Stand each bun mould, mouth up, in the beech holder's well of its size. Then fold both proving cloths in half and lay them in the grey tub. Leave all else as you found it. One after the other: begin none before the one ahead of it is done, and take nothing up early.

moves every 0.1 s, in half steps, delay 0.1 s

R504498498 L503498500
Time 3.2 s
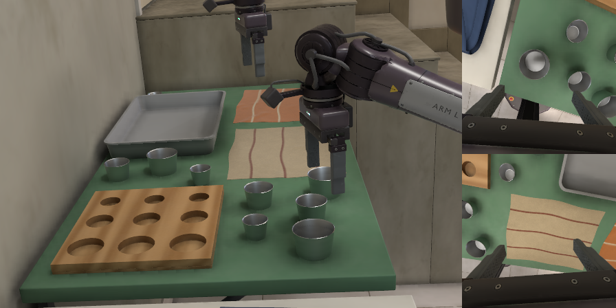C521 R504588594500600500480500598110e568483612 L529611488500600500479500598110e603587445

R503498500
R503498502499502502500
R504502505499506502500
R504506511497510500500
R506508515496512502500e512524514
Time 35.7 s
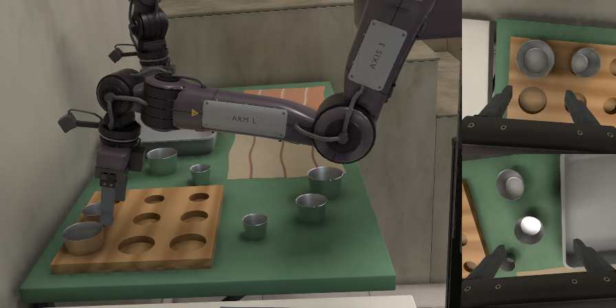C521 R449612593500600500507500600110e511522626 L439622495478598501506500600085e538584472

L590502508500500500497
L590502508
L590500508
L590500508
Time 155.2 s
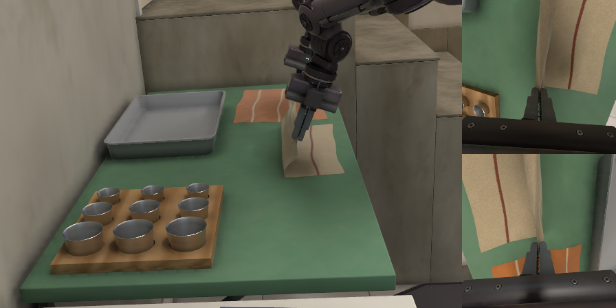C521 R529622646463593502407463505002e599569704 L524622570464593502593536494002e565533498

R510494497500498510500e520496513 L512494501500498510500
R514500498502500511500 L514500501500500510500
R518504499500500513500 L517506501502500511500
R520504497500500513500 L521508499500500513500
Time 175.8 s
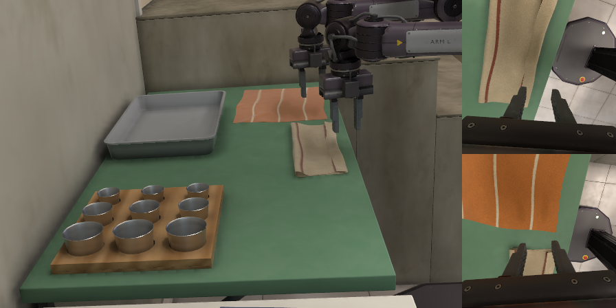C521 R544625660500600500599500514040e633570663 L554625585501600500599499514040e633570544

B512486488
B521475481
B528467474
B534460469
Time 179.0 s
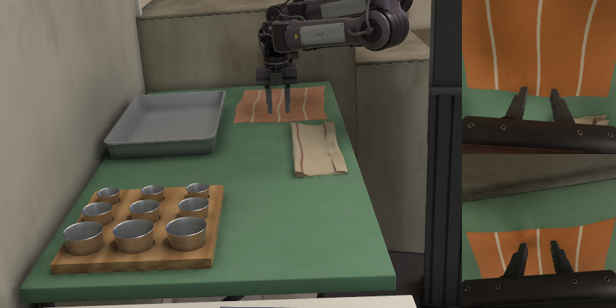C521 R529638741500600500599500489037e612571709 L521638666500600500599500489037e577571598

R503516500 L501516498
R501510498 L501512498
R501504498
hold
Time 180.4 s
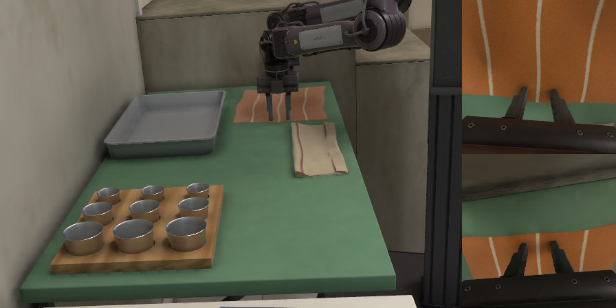C521 R529642741500600500599500489037e611571709 L521642666500600500599500489037e575570598

R503504500
R501504498500500500505 L501506498500500500497
R500504500 L501504498
hold
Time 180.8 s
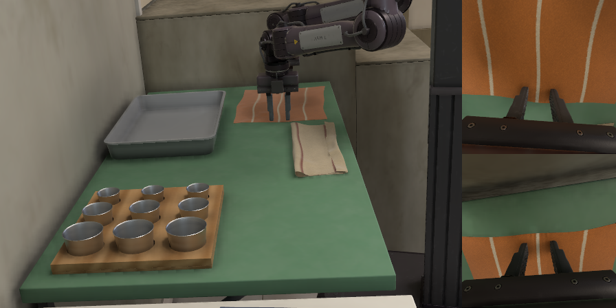C521 R529642741500600500599500489035e611571709 L521642666500600500599500488036e575571598

hold
hold
L503506500
R503506500500500500505 L503506500500500500497
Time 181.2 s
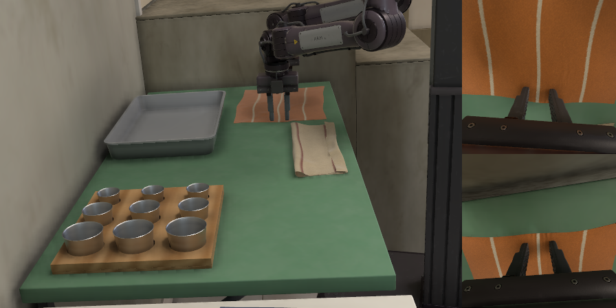C521 R529642741500600500599500489032e611571709 L521642666500600500599500488032e575571598

hold
R503504500500500500505 L501504498500500500495
hold
R501506498500500500506 L501506498500498500495
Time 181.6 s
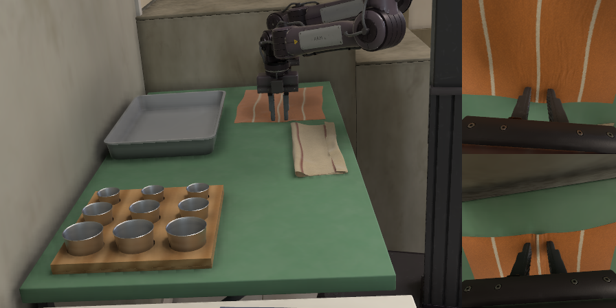C521 R529642741500600501599500489024e611571709 L521642666500600500599500488025e575571598

hold
R501506498500500500505 L503504500500500500495
hold
R501504498499500502505 L501504498500500500496
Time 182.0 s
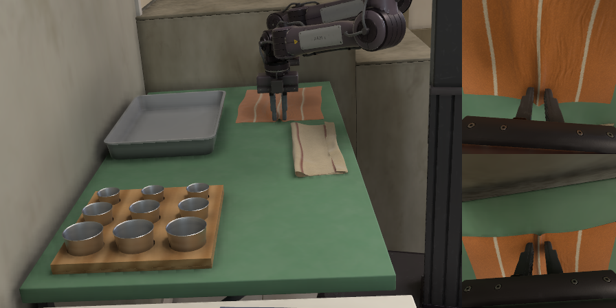C521 R529642741500600501599500489017e611571709 L521642666500600500599500489017e575571598

hold
R503506500500500500505 L502506497500500500496
hold
R501506498500500500505 L502504497500500500497
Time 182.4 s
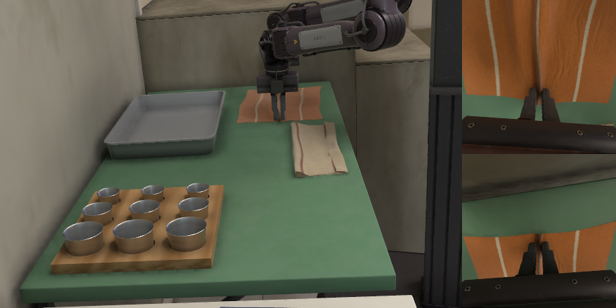C521 R529642741500600501599500489009e611571709 L521642666500600500599500489009e575571598

hold
R501504498500498500490 L501506498
hold
hold
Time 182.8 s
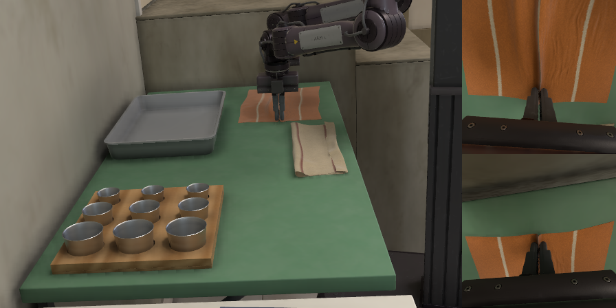C521 R529642741500600501599500489002e611571709 L521642666500600500599500489003e575571598

L501504498
R501506498
hold
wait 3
L501506498
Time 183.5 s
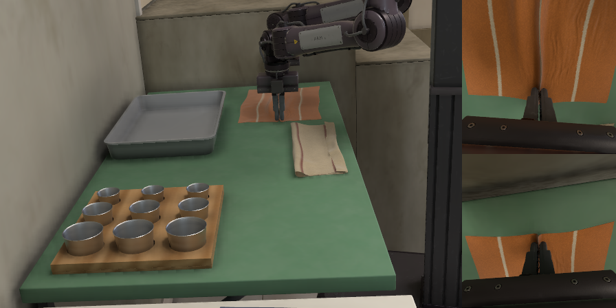C521 R529642741500600501599500489002e611571709 L521642666500600500599500489003e575571598

hold
R501504498
L501504498
R501506498
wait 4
L501506498
hold
hold
L501504498
hold
hold
R501504498
hold
hold
R501506498
L502506497
hold
hold
L501504498
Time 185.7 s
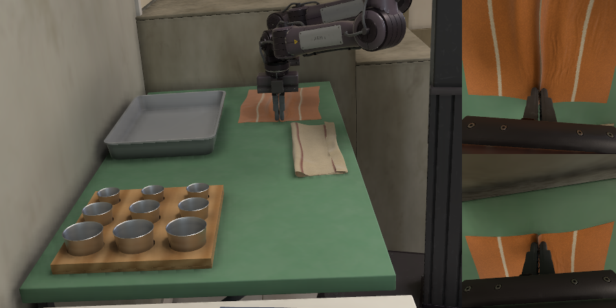C521 R529642741500600501599500489002e611571709 L521642666500600500599500489003e575571598

hold
hold
R501504498 L501506498
hold
hold
R501506498 L501504498
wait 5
L501506498
hold
hold
L501504498
hold
hold
R501504498
hold
hold
R501506498
L502506497
hold
hold
R501506498497500500500
R501504498497502500500 L501504498498498499500
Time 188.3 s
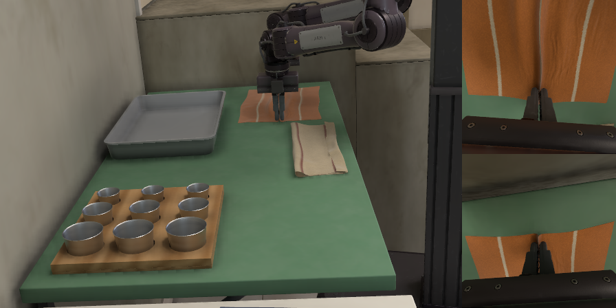C521 R529642741500600500599500489002e611571709 L521642666500600500599500489003e575571598

R501500498 L501500498
R501496498 L502496497
R501490498 L502490497
R503484500 L504484498
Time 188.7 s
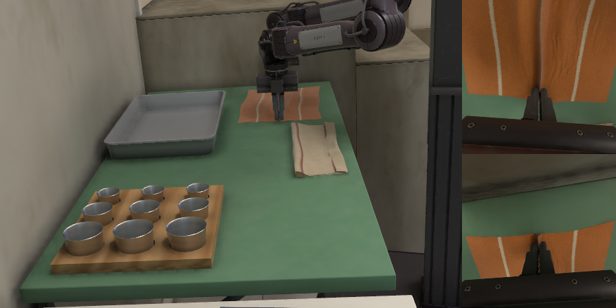C521 R529641741500600499599500488002e611571708 L521641666501600500599499489003e576571598

R503480500 L503480500
R504480498 L501480498
R502480497 L502480497
R501478498 L502478497
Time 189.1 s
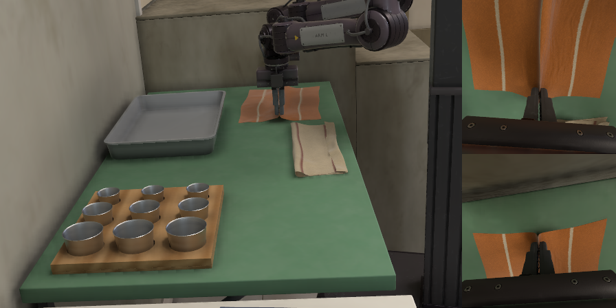C521 R530638741500600500599500488002e612571709 L521638666500600500599500490003e577571598

R502476497 L502476497
R502474497 L502476497
R505474496 L504476495
R505474496 L505474496
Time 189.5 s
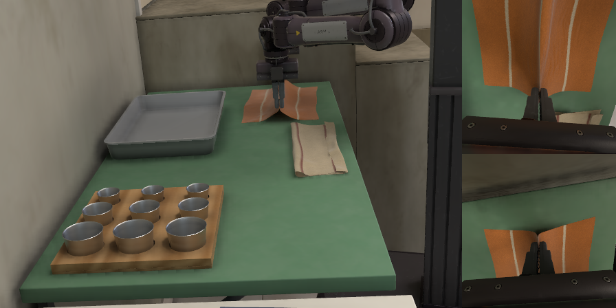C521 R530632741500600500599500488002e614571711 L521632666500600500599500489003e580570599

R506474495 L506472495
R506472495 L506472495
R508472496 L508474493
R509474494 L509474494
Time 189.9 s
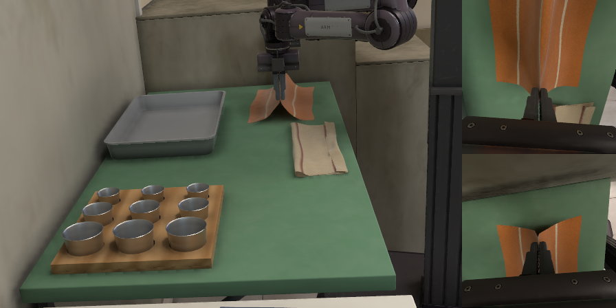C521 R531626740500600500599500488002e616571713 L523626665500600500599500490003e583570600

R510474493 L512474494
R512472494 L512472494
R513472492 L513474492
R513474492 L514476491
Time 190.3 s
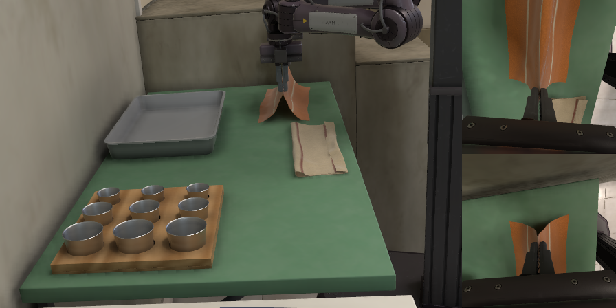C521 R533620739500600500599500488002e619570715 L525620664500600500599500489003e587570600

R516476492 L515476494
R516478492 L516476492
R516480492 L516478492
R516480492 L516480492
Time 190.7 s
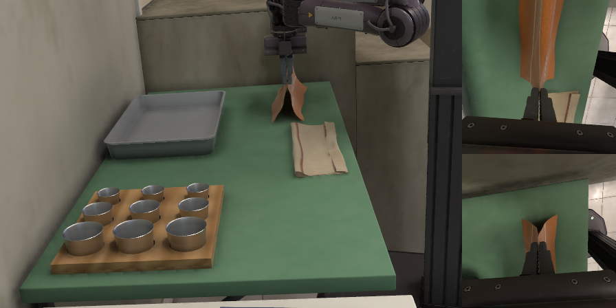C521 R536615737500600500599500488002e623569716 L528615662500600500599500489003e590569599

R515480494 L516484492
R515484494 L515486494
R515486494 L514486495
R512488494 L512488494
